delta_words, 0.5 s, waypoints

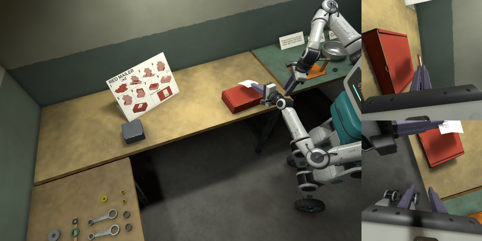R 566 943 891, -14 99 2, 14 0 99, 45. L 377 922 929, -36 31 88, -12 -95 29, 0. Base. Camera 1895, -6 80 60, 100 7 0

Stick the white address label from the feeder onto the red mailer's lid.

R right 0 L left 2 down 9 away 5 tipaway 0 close 1 B500500500
